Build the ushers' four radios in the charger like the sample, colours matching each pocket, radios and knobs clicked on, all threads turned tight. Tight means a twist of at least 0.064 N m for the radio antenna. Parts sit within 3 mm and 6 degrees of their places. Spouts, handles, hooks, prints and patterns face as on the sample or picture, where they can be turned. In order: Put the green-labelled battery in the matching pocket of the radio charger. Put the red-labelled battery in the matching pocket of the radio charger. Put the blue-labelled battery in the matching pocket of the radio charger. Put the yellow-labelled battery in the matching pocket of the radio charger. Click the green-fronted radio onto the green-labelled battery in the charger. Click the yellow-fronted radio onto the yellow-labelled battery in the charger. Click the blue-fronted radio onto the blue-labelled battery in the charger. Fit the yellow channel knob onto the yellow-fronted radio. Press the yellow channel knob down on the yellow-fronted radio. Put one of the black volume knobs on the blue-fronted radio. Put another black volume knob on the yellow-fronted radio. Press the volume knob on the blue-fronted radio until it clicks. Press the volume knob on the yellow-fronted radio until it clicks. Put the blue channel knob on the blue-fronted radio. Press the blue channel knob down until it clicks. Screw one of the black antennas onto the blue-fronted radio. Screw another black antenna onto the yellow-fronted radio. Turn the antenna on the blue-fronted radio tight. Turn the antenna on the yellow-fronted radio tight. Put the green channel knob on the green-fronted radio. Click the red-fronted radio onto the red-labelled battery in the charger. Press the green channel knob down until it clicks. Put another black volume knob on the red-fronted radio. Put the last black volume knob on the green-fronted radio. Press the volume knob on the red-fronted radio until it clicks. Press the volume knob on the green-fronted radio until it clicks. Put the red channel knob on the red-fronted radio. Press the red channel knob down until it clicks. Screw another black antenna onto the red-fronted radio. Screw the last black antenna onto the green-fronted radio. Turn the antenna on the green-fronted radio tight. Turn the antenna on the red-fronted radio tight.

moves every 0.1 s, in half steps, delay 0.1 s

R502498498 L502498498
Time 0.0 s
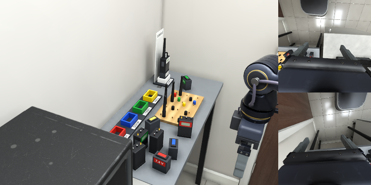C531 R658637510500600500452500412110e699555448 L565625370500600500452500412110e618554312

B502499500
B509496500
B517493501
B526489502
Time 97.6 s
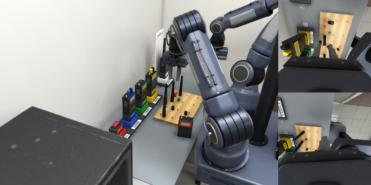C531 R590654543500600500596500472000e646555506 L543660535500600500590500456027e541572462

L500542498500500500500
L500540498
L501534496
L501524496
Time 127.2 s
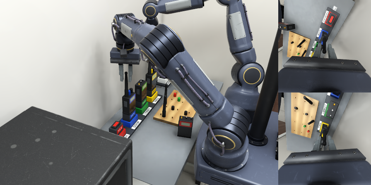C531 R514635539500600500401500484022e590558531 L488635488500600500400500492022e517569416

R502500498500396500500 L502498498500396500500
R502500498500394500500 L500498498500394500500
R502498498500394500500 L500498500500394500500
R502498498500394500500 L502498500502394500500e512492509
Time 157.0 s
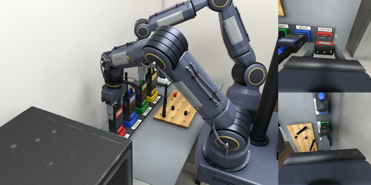C531 R504649518499600500410499545000e576561518 L478662467499600500455500411059e517569409

L502502500
R502540500 L502500500
hold
hold
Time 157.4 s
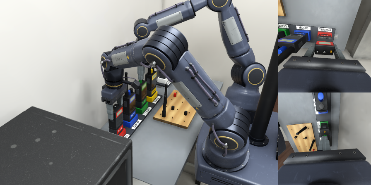C531 R504649518499600500410499545000e576561518 L478662467499600500455500411070e517568409

L500500502
R502536500
R502518500
R502498500 L500498502
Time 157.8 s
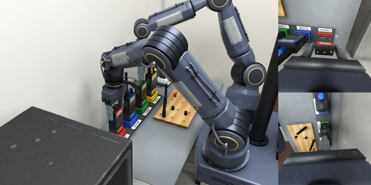C531 R504649518500600500410500544000e576561518 L478662467500600500455500411070e517568409

R504486501500498500500 L500486500
R515474499500494502500 L502470498
R539474499500486502500 L504446499
R561480502500476500500 L510426500500498500460
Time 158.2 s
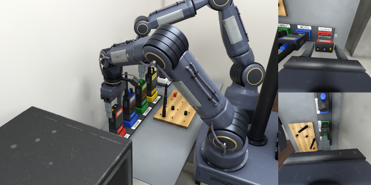C531 R507646518500600500408500540000e581559519 L478655467500600500455500411070e520567408

R576490507500468500500 L530420505500496500500
R582500510500464500500 L555426510500494500500
R582506517500464500500 L580448518500492500500
R579508522500464500500 L595472526500490500500
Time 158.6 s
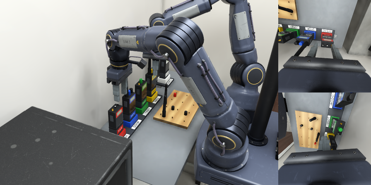C531 R524645520499600500401499515000e596554524 L488640469500600500459500409032e529561405

R576510527500462498500 L601490533500488500500
R573512531500462498500 L602502539500486500500
R570514534500464500500 L596512546500486500500
R569514540500464500500 L592518554500488500500e496502534
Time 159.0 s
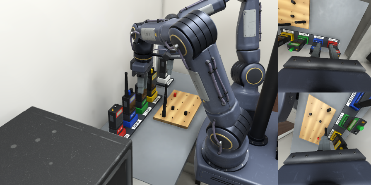C531 R540647527499600500401499486000e610553528 L510640478499600500468500405030e534558407

R564514545500462500500 L585522560500488500500
R561514549500462498500 L582528566500486498500
R557514554500462498500 L576534571500486498500
R556514560500464500500 L568540573500488500500
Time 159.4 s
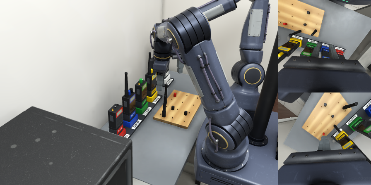C531 R552650538500600500409500459000e620554529 L527646493500600500478500403030e532559420

R550514561500464500500 L559550573502490500500
R542512557502468500500 L553558572502490500500
R534508549502474500500 L543568565502490498500
R528506541500478498500 L534576557500492498500
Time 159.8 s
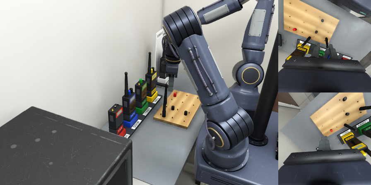C531 R562653551499600500421499439000e626554529 L538658509499600500485500401030e531564439

R518504529500484498500 L525582545500494500500e493540576
R511504517502490500500 L515582532502496500500
R505500507502496500500 L511574517
L505558505
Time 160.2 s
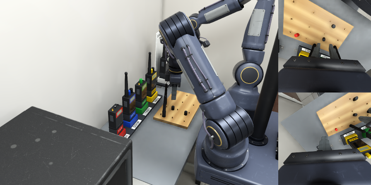C531 R564654556500600500426500432000e626554529 L542676517500600500489500401030e530572454

L502540500
R501500496 L500526498
L500512498
L500504498
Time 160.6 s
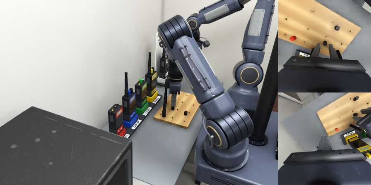C531 R564654556500600500426500433000e626554529 L542682517500600500489500401030e530575457

hold
L500500498
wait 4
L501498496
R499498496
L499498496
hold
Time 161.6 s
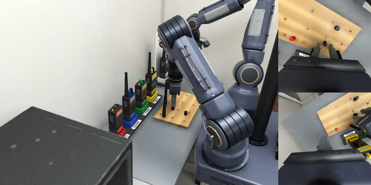C531 R564654556500600500426500433000e625554529 L542683517500600500488500401030e530575457

hold
hold
L502506498
L502514498
L501522496
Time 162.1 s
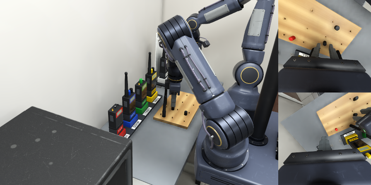C531 R564654556500600500426500433000e625554529 L542684517500600500489500401030e530576458

L501526496
L500524498
L500516498
L500508498
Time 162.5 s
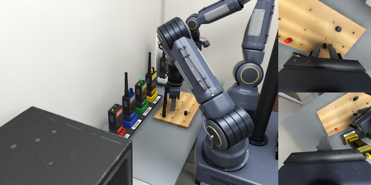C531 R564654556500600500426500433000e625554529 L542689517500600500488500401030e529578460

hold
hold
L500498498500500500470
hold
hold
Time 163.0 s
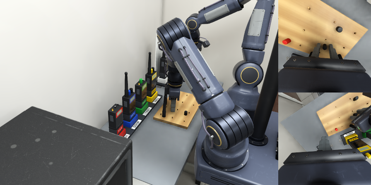C531 R564654556500600500426500433000e625554529 L542690517500600500488500401030e529578460

hold
hold
hold
R501500496500498500530 L501496496
R500500492500496500500 L501486496
